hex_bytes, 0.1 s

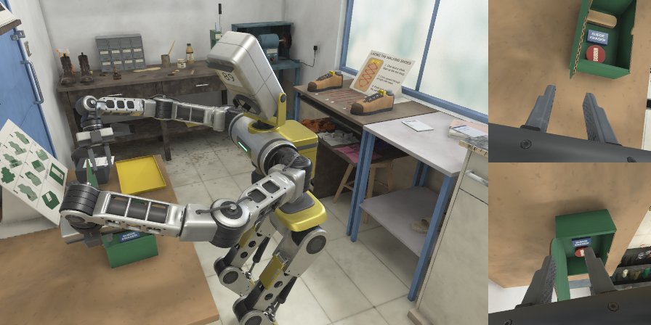R -484 548 1002, 23 86 -45, 88 2 48, 37. L -360 550 636, -21 85 49, 92 0 39, 36. Base. Camera 1563, -1 48 88, 100 1 0

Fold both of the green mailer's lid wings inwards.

7E678C81080D809834AA2836807810800800800AB3800800800
